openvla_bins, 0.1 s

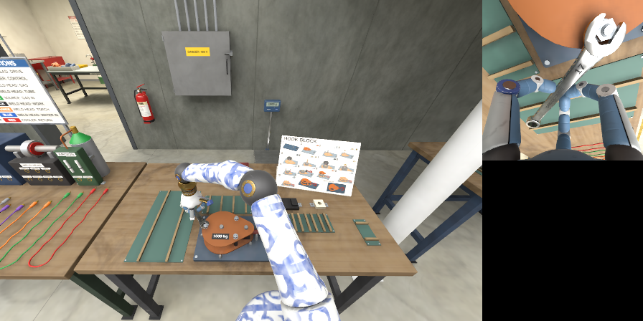R -212 244 806, -2 80 61, -76 38 -53, 13, tips 0 -20 132, 5 9 133, -9 9 131. Base. Camera 745, 0 -80 -60

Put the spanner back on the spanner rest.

129 128 129 128 131 131 0 128 128 128 128 128 128 128 128 128 128 128 128
